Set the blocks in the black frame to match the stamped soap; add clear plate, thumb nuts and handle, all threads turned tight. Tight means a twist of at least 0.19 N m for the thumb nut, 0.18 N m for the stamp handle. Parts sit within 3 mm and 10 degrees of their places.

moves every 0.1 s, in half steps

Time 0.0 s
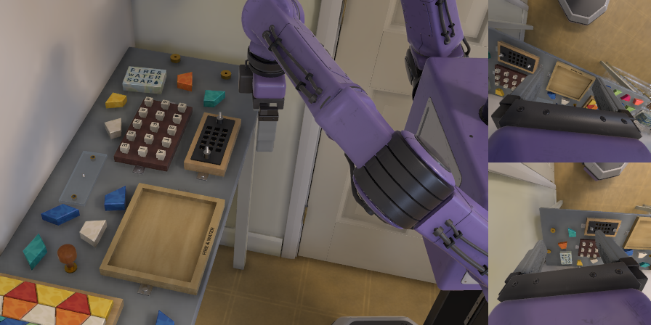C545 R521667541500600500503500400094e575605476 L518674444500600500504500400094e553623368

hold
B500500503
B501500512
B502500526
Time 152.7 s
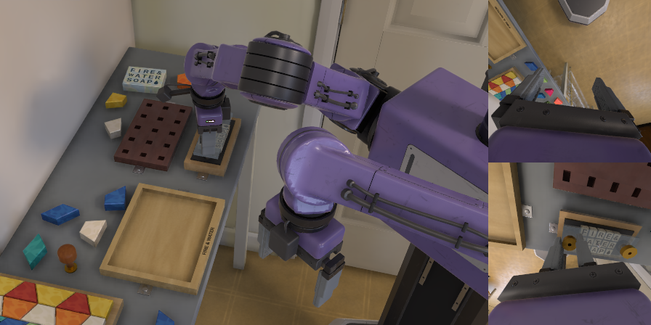C545 R492728487500600500496500600027e518627421 L527674369500600500568500427094e604623334

R502500499500632500500e496510493
R502500499500592500500
R502500499499548498500
hold
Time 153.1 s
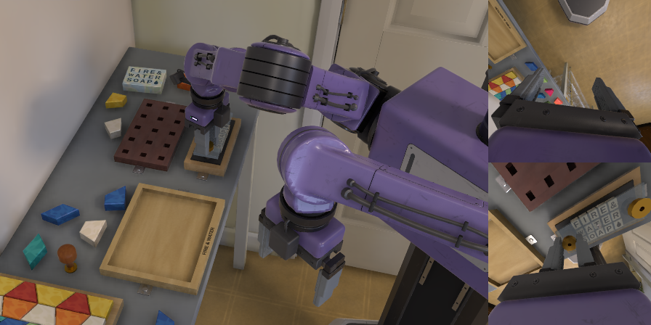C545 R492728487500600500554500584027e518628420 L527674369500600500568500427094e603622334

hold
hold
R502500499500500500510
R502500499500500500509
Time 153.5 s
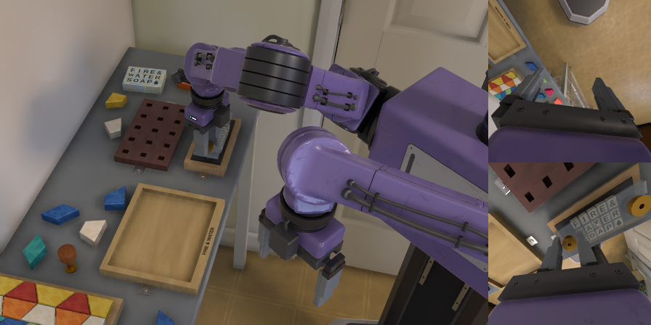C545 R492728487500600500555500583037e518628420 L527674369500600500568500427094e603623334

R500500500500492500500
R500500500499452498500
R500500500499408498500e499498503
R500500500500374500500
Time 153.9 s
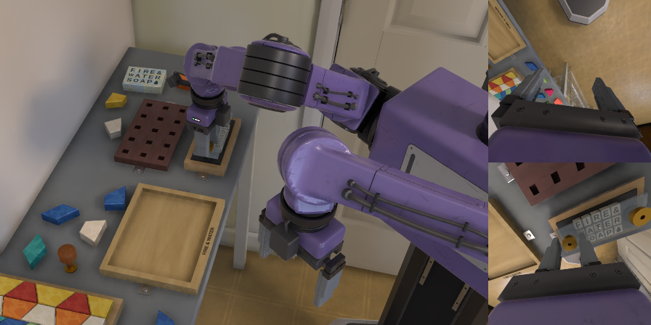C545 R492728487501600500534500594036e518627421 L527674369500600500568500427094e604622334

R500500500500364500500e501498502
R500498500498362501500e502496504
R500498500498360501500
R500500500498360501500e503494505
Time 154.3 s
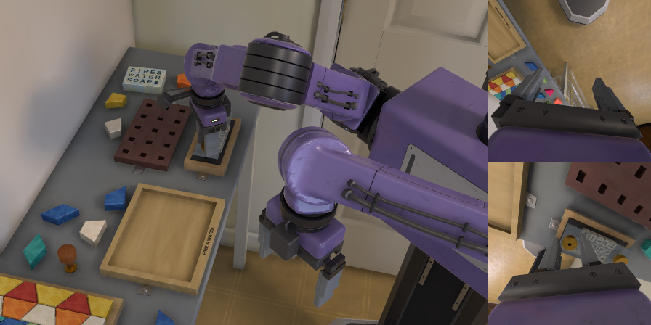C545 R492728487500600500453500589036e518627421 L527674369500600500568500427094e604623334

R500500500500360500500
R502500499500360500500e502494504
R500500500500360500500
R500500500500360500500e501492506
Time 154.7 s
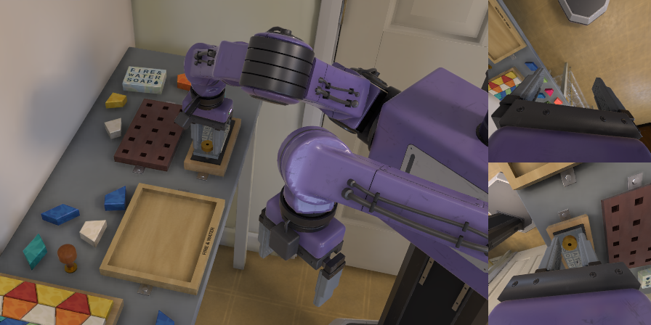C545 R492728487500600500403500524036e519625422 L527674369500600500568500427094e604623334

R500500500500360500500
R500498500500360500500e503492505
R501500502500362500500
R503500501500362500500e502492508
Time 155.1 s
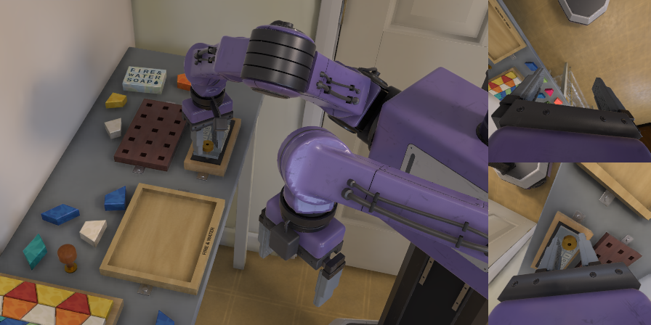C545 R492728487500600500418500443036e519623424 L527674369500600500568500427094e604622334

R502500499499360498500
R500500500499360498500e504488509
R500500500500360500500
R500500500500360500500e505486513
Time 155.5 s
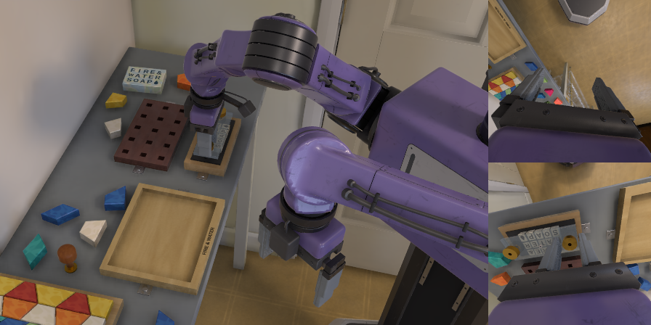C545 R492728487500600500488500401036e520621426 L527674369500600500568500427094e604623334

R500498500500360500500
R500498500500360500500e506484517
R500500500500360500500
R500500500500360500500e508484521
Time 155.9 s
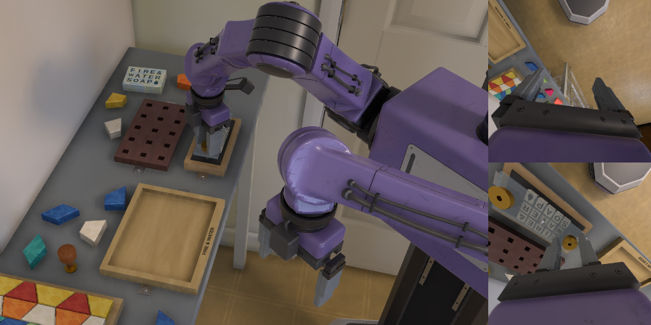C545 R492728487500600500567500426036e521618430 L527674369500600500568500427094e603622334

R500500500500360500500
R500500500500362500500e509480527
R500500500500370500500
R502500499500408500500
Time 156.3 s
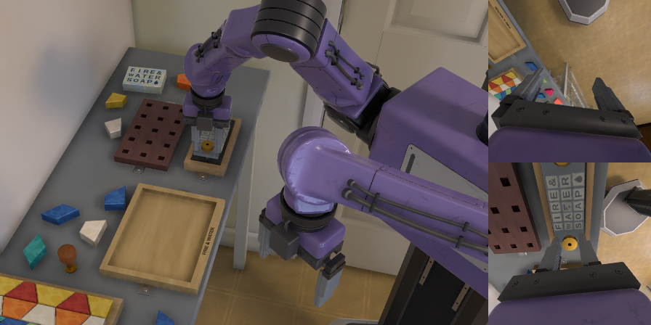C545 R492728487500600500600500499036e523614435 L527674369500600500568500427094e604623334

R502500499500452500500
hold
hold
hold
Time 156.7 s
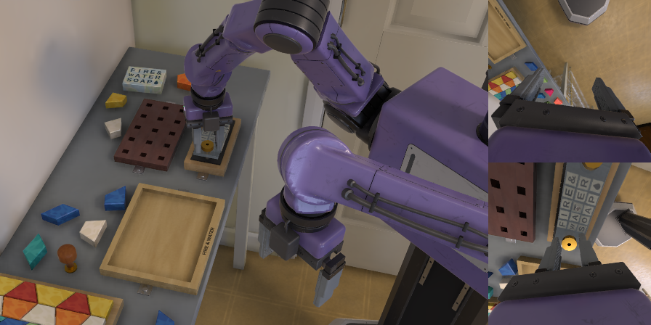C545 R492728487500600500598500520036e523613437 L527674369500600500568500427094e604623334

R500498500500500500485
hold
hold
hold
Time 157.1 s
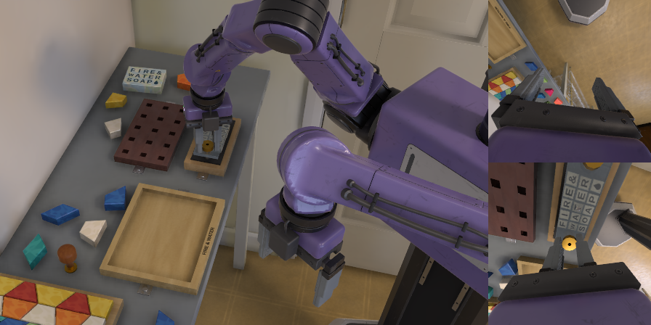C545 R492728487500600500598500521027e523613437 L527674369500600500568500427094e604623334

R500500500500508500500
R500500500500548500500e494512483
R500500500500592500500
R501500502500626500500e487526466
